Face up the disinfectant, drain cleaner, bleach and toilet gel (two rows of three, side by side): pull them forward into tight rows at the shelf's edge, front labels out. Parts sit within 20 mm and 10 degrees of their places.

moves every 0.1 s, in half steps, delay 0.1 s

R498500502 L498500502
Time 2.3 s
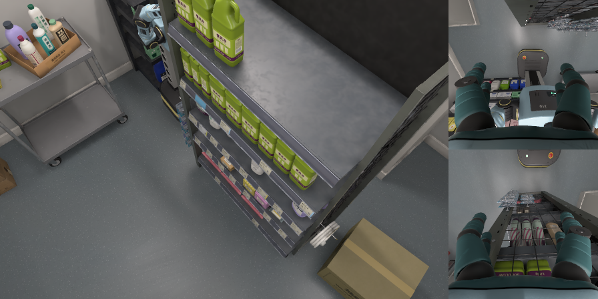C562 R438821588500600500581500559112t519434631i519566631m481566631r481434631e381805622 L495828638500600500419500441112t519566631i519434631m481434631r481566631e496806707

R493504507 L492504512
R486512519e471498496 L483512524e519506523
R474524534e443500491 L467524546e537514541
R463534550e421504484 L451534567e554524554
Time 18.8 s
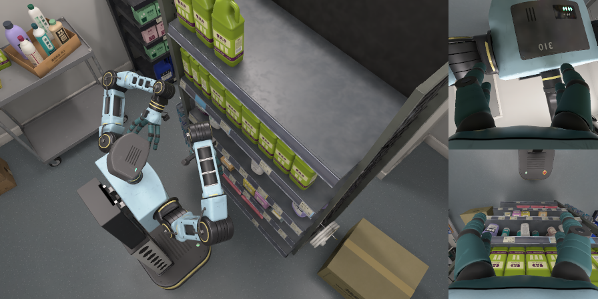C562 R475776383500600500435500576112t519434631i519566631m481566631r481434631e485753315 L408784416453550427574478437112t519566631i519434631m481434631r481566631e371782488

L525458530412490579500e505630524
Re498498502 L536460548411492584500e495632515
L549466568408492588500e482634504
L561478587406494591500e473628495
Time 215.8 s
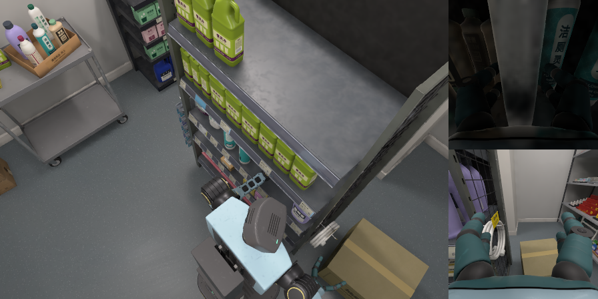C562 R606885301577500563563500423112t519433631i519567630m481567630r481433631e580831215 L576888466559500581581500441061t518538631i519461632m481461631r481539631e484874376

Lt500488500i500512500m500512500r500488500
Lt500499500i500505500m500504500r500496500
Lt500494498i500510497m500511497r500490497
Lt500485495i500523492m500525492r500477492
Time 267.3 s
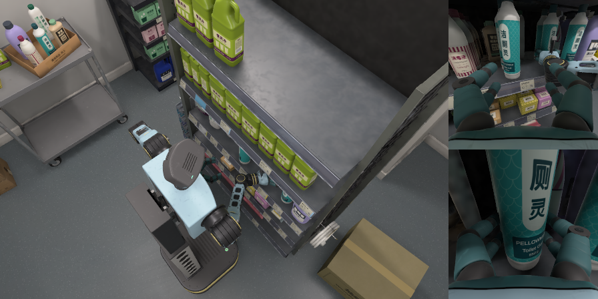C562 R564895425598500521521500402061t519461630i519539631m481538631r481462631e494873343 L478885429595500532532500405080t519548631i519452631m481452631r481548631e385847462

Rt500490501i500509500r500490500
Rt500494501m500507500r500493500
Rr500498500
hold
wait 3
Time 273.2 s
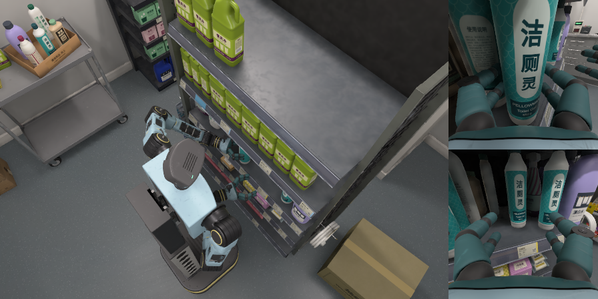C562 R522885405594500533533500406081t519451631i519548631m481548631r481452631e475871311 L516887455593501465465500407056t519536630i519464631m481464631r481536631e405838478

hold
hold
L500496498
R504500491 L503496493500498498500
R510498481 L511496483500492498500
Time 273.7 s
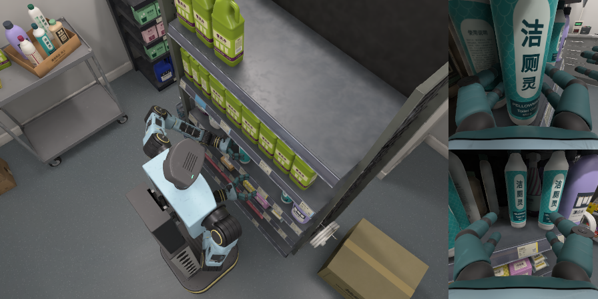C562 R522885405594500533533500406081t519451631i519548631m481548631r481452631e475871311 L516887455593500464464500407056t518536630i519464631m481464631r481536631e405838478

R522498469 L523496471500484500500
R532498457 L536496458500474500500
R535500452 L553494448500466500500
R533500454 L570494443500460500500
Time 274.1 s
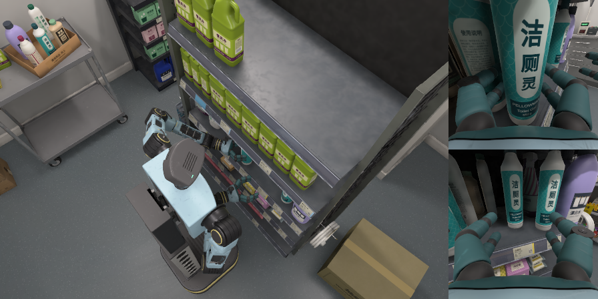C562 R525885401594500533533500406081t519451631i519548631m481548631r481452631e476870307 L519886452596500471471500404056t518536630i519464631m481464631r481536631e405842476

R525500464 L583494446500454500500
L591496455500452500500
L596496468500450500500e542626326
L599498484500450500500
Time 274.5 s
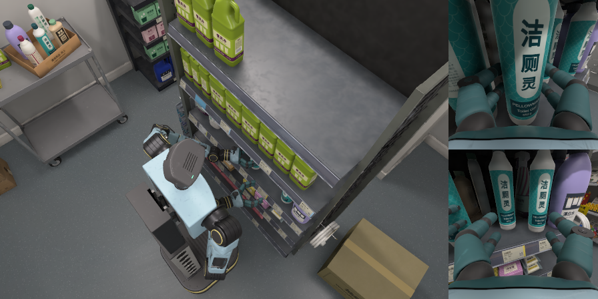C562 R529885395594500533533500406081t519451631i519548631m481548631r481452631e478869302 L532886445600499494494500400056t518536630i519464631m481464631r481536631e407859461

L602498501498450502500
L602500520498452502500
R500498498 L596500531498456502500
L583500536498464500500
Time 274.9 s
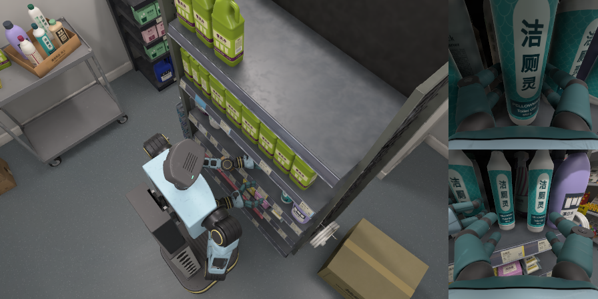C562 R529885395594500533533500406081t519451631i519548631m481548631r481452631e479869302 L549886445598499521521500402056t518536630i519464631m481464631r481536631e419873435

L568498531498472500500
R498498498500500500500 L552496526500480500500
L536498517500486500500
L520502508
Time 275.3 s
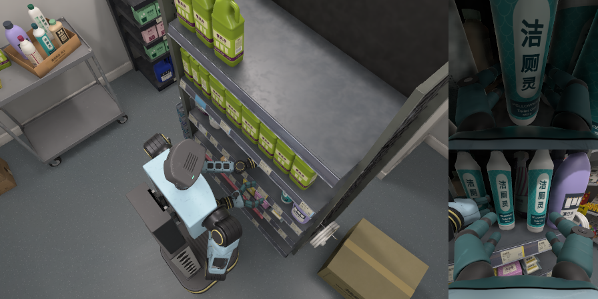C562 R530885395594500533533500406081t519451631i519548631m481548631r481452631e479869302 L561886451592500538538500408056t518536630i519464631m481464631r481536631e434872429

R498500498 L509506502t500488499i500519497m500519497r500482497
Lt500501500i500501500m500501500r500501500
Lt500502500i500498500m500498500r500502500
Lt500504500i500496500m500496500r500504500
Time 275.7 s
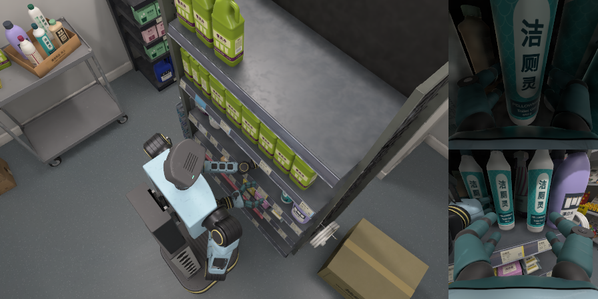C562 R530885395594500533533500406081t519451631i519548631m481548631r481452631e478869302 L564888453591500541541500409058t518537631i519463631m481463631r481537631e438871428

Lt500509500i500490500m500490500r500510500
Lt500511500i500489500m500489500r500511500
Lt500507500i500493500m500493500r500507500
hold
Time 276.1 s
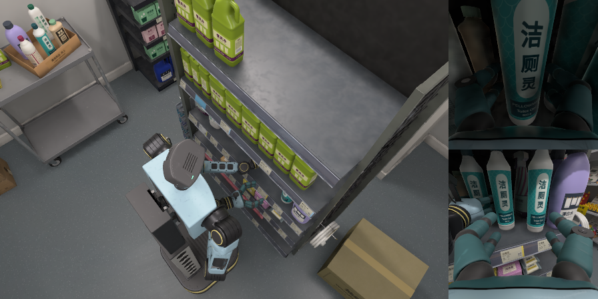C562 R530885395594500533533500406081t519451631i519548631m481548631r481452631e479869302 L564887452591500541541500409074t518546631i519455631m481455631r481545631e439871428

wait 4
R496500501 L496500501
hold
hold
hold
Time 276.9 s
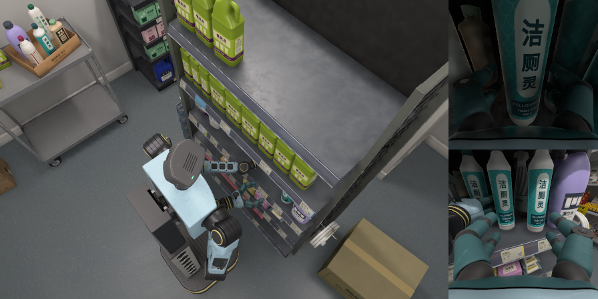C562 R529885395594500533533500406081t519451631i519548631m481548631r481452631e478869302 L563888453591500541541500409080t518548631i519452631m481452631r481547631e438871428

hold
L484498493
L468498484500498500500
R498498498 L444498475500494500500e447516478
L423498465502492500500e429518472
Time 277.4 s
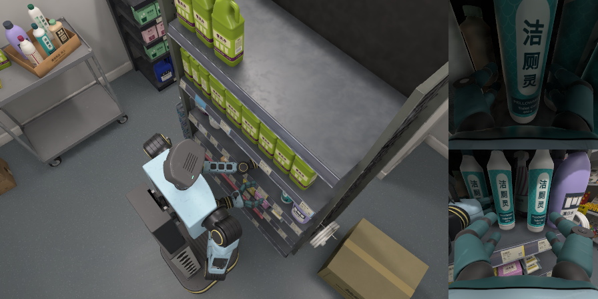C562 R529885395594500533533500406081t519451631i519548631m481548631r481452631e478869302 L562888452591500541541500409080t518548631i519452631m481452631r481547631e436872428

L402496459502488500500e409518464
L385490456500486500500e397512456
L377474466500482500500e390506453
L374458481500480500500i500499500m500499500r500501500
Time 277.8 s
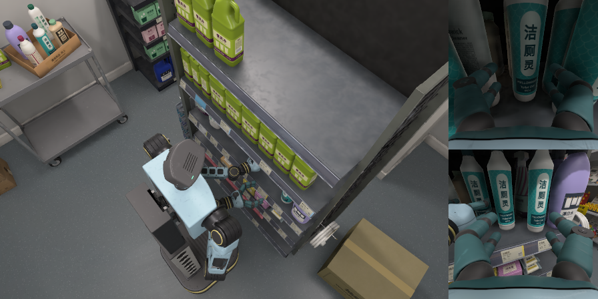C562 R529885395594500533533500406081t519451631i519548631m481548631r481452631e478869302 L548887446589500546546500411080t518548631i519452631m481452631r481547631e423875422

L376448501502480498500
L381450516502480498500
L390462529502480498500r500501500
L403478534502482498500
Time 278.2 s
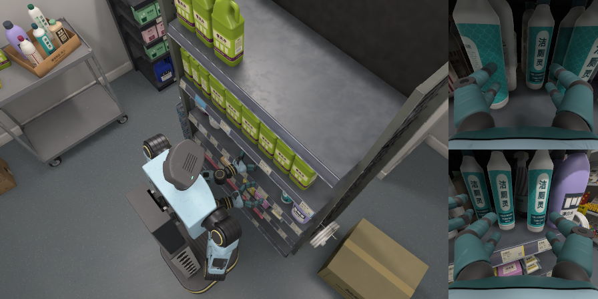C562 R529885395594500533533500406081t519451631i519548631m481548631r481452631e478869302 L528881445584501555555500416080t518548631i519452631m481452631r481548631e406874416

L423490530502484498500
L440496525502488500500
L462498516
hold
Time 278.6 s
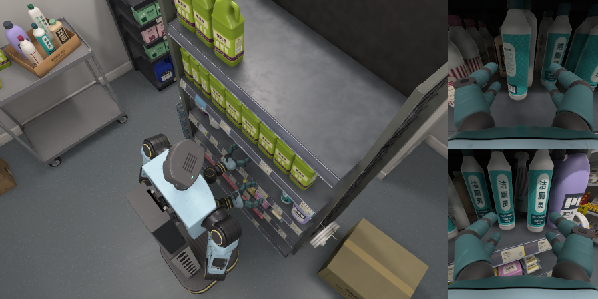C562 R529885395594500533533500406081t519451631i519548631m481548631r481452631e478869302 L514878450579500561561500421080t518548631i519451631m481452631r481548631e395871415

hold
L498500500500498498500
hold
hold
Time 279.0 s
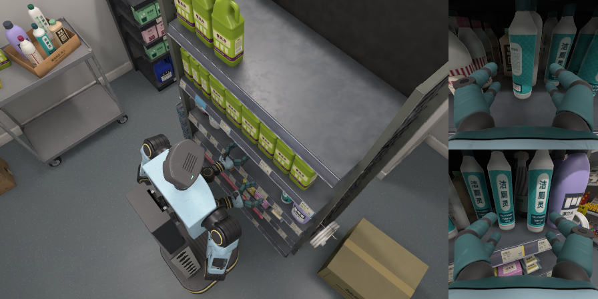C562 R529885395594500533533500406081t519451631i519548631m481548631r481452631e478869302 L512878451578500563563500422080t518548631i519451631m481452631r481548631e393870415

L500498500
hold
L500498502
L510500508
L522500518
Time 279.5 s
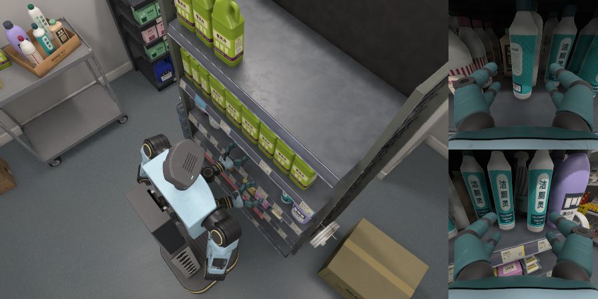C562 R529885395594500533533500406081t519451631i519548631m481548631r481452631e478869302 L512878451578500563563500422080t518548631i519451631m481452631r481548631e393870415

L539500533
L554500544
L566500554
L569500557
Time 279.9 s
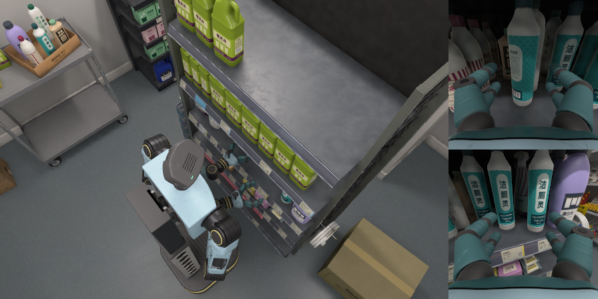C562 R529885395594500533533500406081t519451631i519548631m481548631r481452631e478869302 L518878457578499563563500422080t518548631i519451631m481452631r481548631e398872416

L566498554
L557498547
L545498538
L534498528
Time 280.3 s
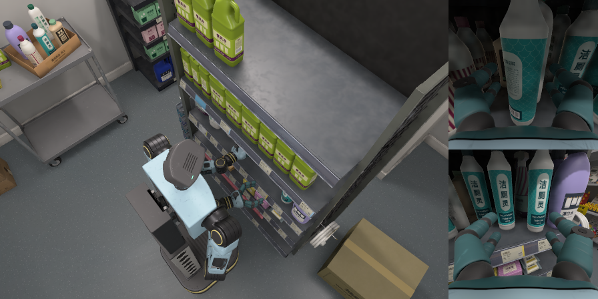C562 R529885395594500533533500406081t519451631i519548631m481548631r481452631e478869302 L529878465578499563563500422080t518548631i519451631m481452631r481548631e409875419

L522498518
L510500508
hold
Lt500493501i500505500m500505500r500495500
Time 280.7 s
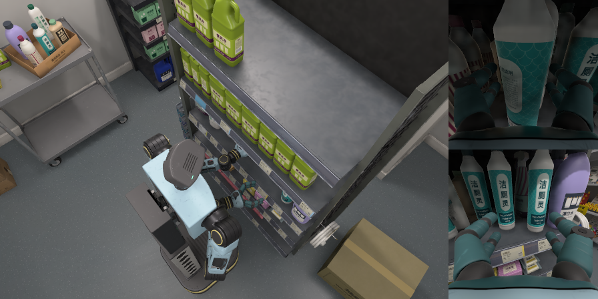C562 R529885395594500533533500406081t519451631i519548631m481548631r481452631e478869302 L532878468578500563563500422080t518548631i519451631m481452631r481548631e414875421

Lt500487501i500511500m500511500r500489500
Lt500487500r500489500
Lt500489500i500511500m500511500r500489500
Lt500501500i500511500m500511500r500489500
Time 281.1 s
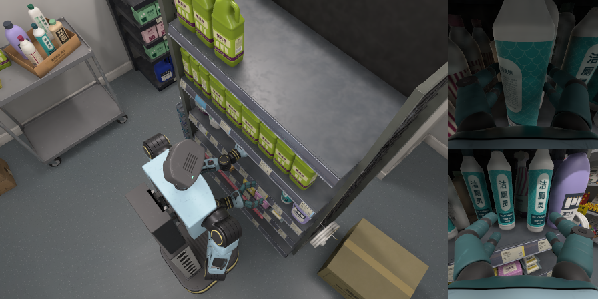C562 R529885395594500533533500406081t519451631i519548631m481548631r481452631e478869302 L532878468578500563563500422061t518537631i519460631m481460631r481539631e414875421

Lt500492499i500512499m500512499r500489499
Lt500482496i500525495m500525495r500476495
Lt500473493i500535489m500535489r500464489
L500498498
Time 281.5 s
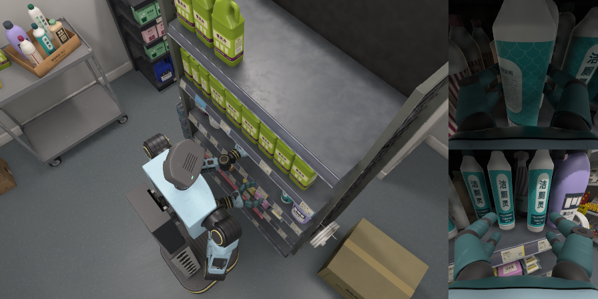C562 R529885395594500533533500406081t519451631i519548631m481548631r481452631e478869302 L532878468578500563563500422057t518536631i519463632m481463632r481536631e414875421

L498494498
L498490498t500476494i500535490m500535490
L498488498
hold
hold
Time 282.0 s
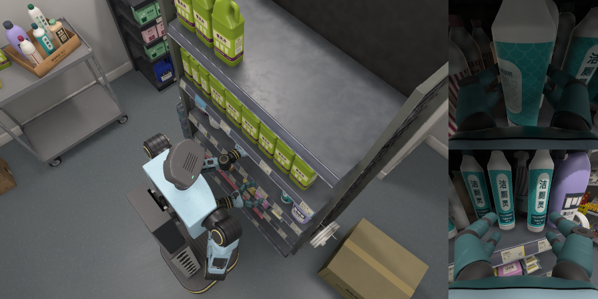C562 R529885395594500533533500406081t519451631i519548631m481548631r481452631e478869302 L532877468578500563563500422056t518536631i519463631m481463631r481535631e414875421

hold
hold
hold
R494500493500494500500 L491496486500504500500
R487500486500484500500 L483496469500510500500e471496506
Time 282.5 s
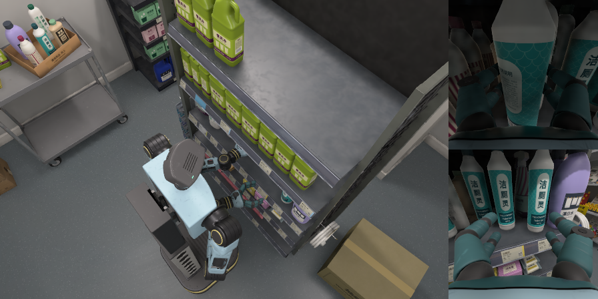C562 R529885395594500533533500406081t519451631i519548631m481548631r481452631e478869302 L532877468578500563563500422056t518536631i519463631m481463631r481535631e414875421

R479498478500474500500 L473498446500520500500
R472498471500464500500 L467494429502528500500
R469500468500458500500 L461496412500536500500
R466504466500454500500 L459496400500542500500
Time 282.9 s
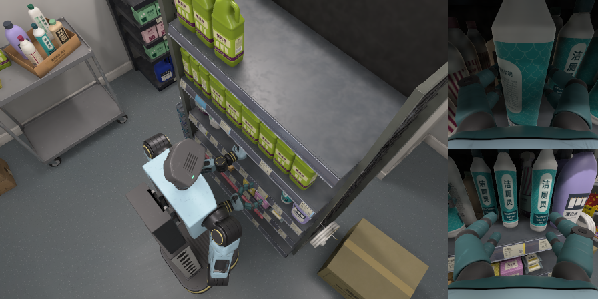C562 R527885393590500544544500410080t519451631i519548631m481548631r481452631e482866294 L529877462583500556556500417056t518536631i519463631m481463631r481535631e407874422

R466510464500454500500 L457496392500546500500
R466518464500452500500 L459496390500548500500
R466524466500452500500 L459496390500548500500
R466530466500452500500r500499500 L461498390500548500500
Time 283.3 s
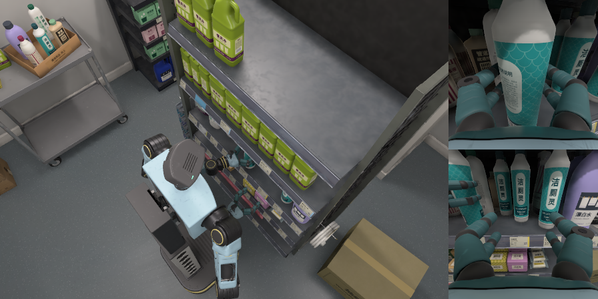C562 R521887388576500565565500424080t519452631i519548631m481548631r481452631e493859282 L523876445594500535535500406056t518536631i519463631m481463631r481535631e395871425

R466532466500452500500 L461498392500548500500
R468532464500452500500t500499500i500501500m500501500 L461498392500550500500
R468528464500452500500r500499500 L461498392500550500500
R466524464500452500500i500502500m500502500r500499500 L463500391500550500500
